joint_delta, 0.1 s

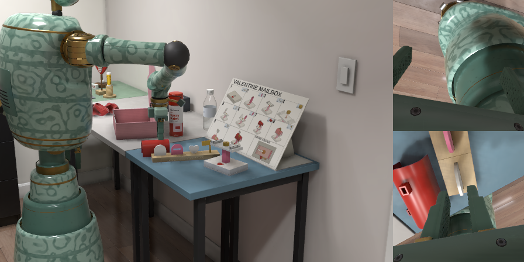R joints 98 47 -123 122 93 -74 123, 364 -212 879, 0 0 -100, -39 -92 0, 23. L joints -34 6 -21 121 22 -99 51, 140 158 703, 0 0 -100, 0 -100 0, 110. Torso joints 356. Base. Camera -628 -1951 1484, 53 80 -28, 83 -55 0

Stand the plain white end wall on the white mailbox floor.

R493498500495492505501500 L500500500500500500500500 B500500500
